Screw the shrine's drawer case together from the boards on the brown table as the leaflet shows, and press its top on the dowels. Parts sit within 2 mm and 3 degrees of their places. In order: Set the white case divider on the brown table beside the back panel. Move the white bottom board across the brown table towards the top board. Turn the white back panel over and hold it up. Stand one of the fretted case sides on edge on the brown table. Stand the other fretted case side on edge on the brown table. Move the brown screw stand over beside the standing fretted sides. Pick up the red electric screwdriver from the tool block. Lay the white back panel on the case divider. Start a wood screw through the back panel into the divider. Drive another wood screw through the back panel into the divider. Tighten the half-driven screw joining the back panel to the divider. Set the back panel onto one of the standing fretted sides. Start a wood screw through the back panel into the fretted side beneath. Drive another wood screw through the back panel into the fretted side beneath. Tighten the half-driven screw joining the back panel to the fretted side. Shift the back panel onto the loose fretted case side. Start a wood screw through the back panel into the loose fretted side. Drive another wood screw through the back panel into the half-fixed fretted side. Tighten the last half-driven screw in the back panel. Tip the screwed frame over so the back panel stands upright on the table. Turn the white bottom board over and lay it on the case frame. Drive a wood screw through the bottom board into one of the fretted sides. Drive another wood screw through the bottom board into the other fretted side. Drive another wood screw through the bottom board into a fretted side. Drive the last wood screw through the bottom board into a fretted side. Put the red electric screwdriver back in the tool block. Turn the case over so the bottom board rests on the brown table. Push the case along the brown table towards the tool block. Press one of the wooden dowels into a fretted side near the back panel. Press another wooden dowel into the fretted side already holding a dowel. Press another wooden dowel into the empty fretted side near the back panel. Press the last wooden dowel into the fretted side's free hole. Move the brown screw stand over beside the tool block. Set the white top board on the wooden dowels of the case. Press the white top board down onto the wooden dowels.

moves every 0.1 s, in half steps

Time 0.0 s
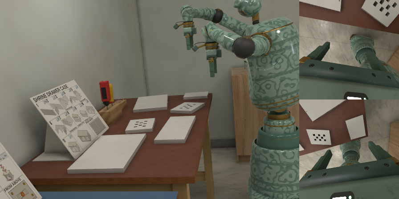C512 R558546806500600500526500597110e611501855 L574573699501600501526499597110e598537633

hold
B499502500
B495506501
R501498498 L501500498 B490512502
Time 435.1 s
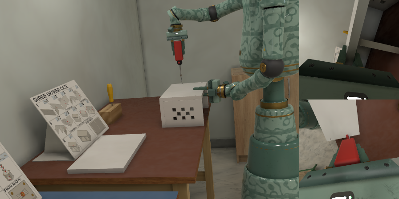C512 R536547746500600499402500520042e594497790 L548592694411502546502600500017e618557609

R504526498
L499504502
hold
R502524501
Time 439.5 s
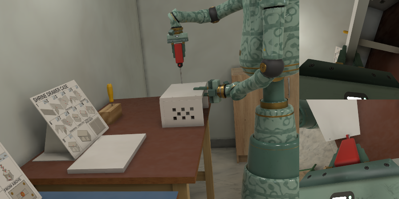C512 R536551746500600500402500519042e594499789 L548592694411502546502600500017e618557609

R503532503
hold
R500532503
R500532503
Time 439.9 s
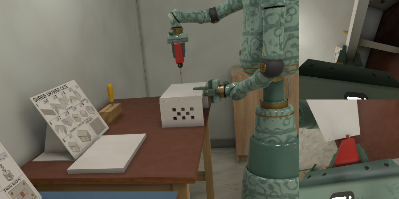C512 R536551746500600500402500519042e594499789 L548592694411502546502600500017e619557609

R503534503
R503532503
hold
R502532504
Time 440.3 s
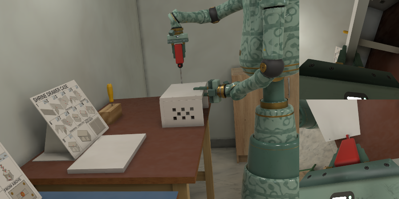C512 R536551746499600500402499519042e594500789 L548592694411502546502600500017e619557609

hold
R503534503
hold
hold
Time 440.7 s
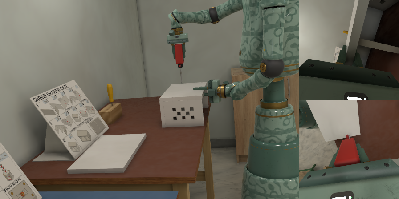C512 R536552746499600500402499519042e595500789 L548592694411502546502600500017e618557609

hold
R500532503
R500532503
hold
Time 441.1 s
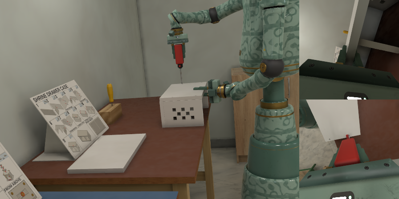C512 R536552746500600500402500518042e594500789 L548592694411502546502600500017e618557609

R503534503
hold
hold
hold
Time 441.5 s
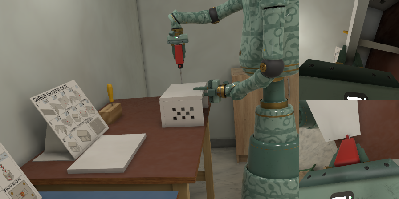C512 R536552746499600500402499519042e595500789 L548592694411502546502600500017e619557609

hold
hold
R503532503
hold
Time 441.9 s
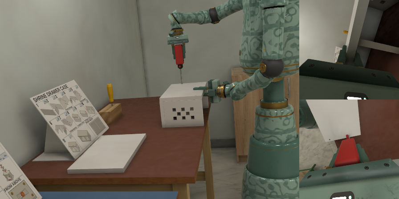C512 R536553746499600500402499519042e595500789 L547592694411502546502600500017e618557609

R502532504
R500534503
hold
R503532503
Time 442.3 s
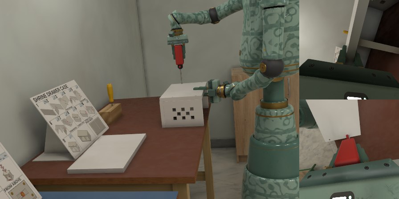C512 R536553746500600500402500518042e594500789 L547592694411502546502600500017e618557609

R503532503
hold
hold
R502532501
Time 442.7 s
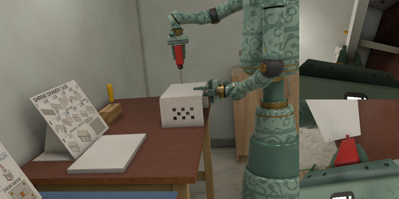C512 R536553746499600500402499518042e595501789 L548592694411502546502600500017e619557609

hold
R502532504
R502534504
hold
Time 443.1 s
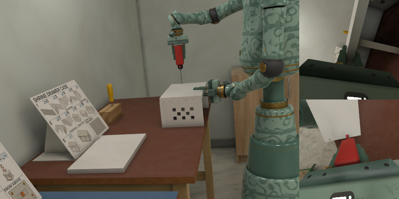C512 R536553746499600500402500518042e595501789 L547592694411501546501600500017e618557609

hold
R503520503
R503508505
R503494521
R506482542
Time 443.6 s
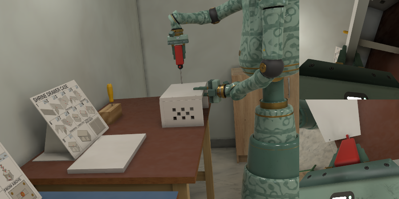C512 R536553747499600497402500520042e596500790 L547592694411502546501600500017e619557609

R512492578 L497504500
R515512602
R517528616 L499502502
R518534621
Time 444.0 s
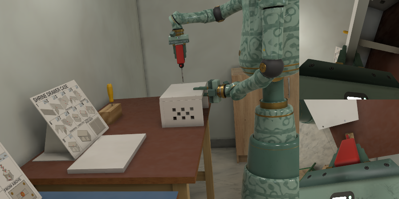C512 R539555767500600499402501520042e605498796 L547592694411502546502600500017e619557609

R518534621
R520534619 L499504502
R518534618
R516536614
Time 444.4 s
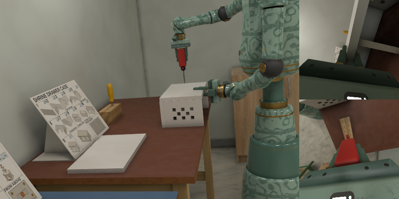C512 R543562792500600499402501520042e614499800 L547592694411502546502600500017e619557609

R515540594
R510544569
R506538536
R501526511
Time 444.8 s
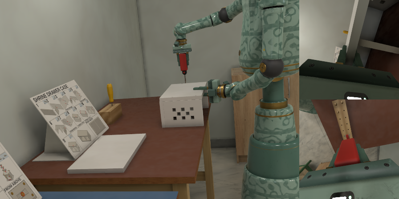C512 R545571808500600499402500520042e615501800 L547592694411502546502600500017e619557609

R498512499
hold
hold
hold
R502506501
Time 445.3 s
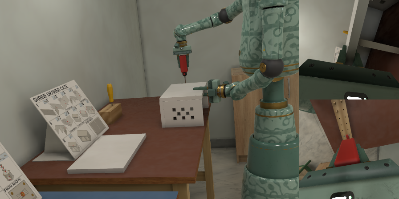C512 R545573808500600500402500520042e615502799 L547592694411502546502600500017e619557609

R500512503
R500516503
R500514500
hold
